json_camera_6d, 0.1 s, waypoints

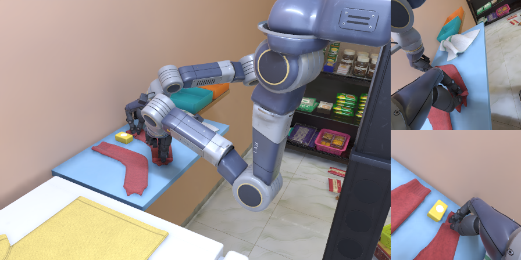R -199 1 1283, -8 88 47, -88 -29 39, 0, tips 14 40 125, 24 49 125, 6 52 126, -10 40 61, -21 40 54. L -96 78 1148, -6 87 49, 8 49 -87, 0, tips 15 -33 123, 23 -46 124, 6 -46 124, -10 -40 62, -21 -39 56. Base. Camera 615, 5 -89 -46
{"right": {"position": [-0.199, 0.001, 1.283], "rotation": [-0.477, 0.381, -0.792, -0.875, -0.291, 0.387], "gripper": 0.000, "thumb": [0.014, 0.040, 0.125], "index": [0.024, 0.049, 0.125], "middle": [0.006, 0.052, 0.126], "ring": [-0.010, 0.040, 0.061], "little": [-0.021, 0.040, 0.054]}, "left": {"position": [-0.096, 0.078, 1.148], "rotation": [0.995, 0.013, 0.094, 0.076, 0.491, -0.868], "gripper": 0.000, "thumb": [0.015, -0.033, 0.123], "index": [0.023, -0.046, 0.124], "middle": [0.006, -0.046, 0.124], "ring": [-0.010, -0.040, 0.062], "little": [-0.021, -0.039, 0.056]}, "base": [0.000, 0.000, 0.000]}

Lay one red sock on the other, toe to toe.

{"right": {"position": [-0.199, 0.001, 1.284], "rotation": [-0.479, 0.385, -0.789, -0.875, -0.283, 0.393], "gripper": 0.000, "thumb": [0.017, 0.058, 0.119], "index": [0.022, 0.042, 0.122], "middle": [0.005, 0.044, 0.122], "ring": [-0.010, 0.041, 0.058], "little": [-0.021, 0.040, 0.052]}, "left": {"position": [-0.096, 0.077, 1.147], "rotation": [0.996, 0.000, 0.088, 0.077, 0.494, -0.866], "gripper": 0.000, "thumb": [0.016, -0.045, 0.120], "index": [0.021, -0.041, 0.123], "middle": [0.005, -0.041, 0.122], "ring": [-0.010, -0.040, 0.059], "little": [-0.021, -0.039, 0.053]}, "base": [0.000, 0.001, 0.000]}
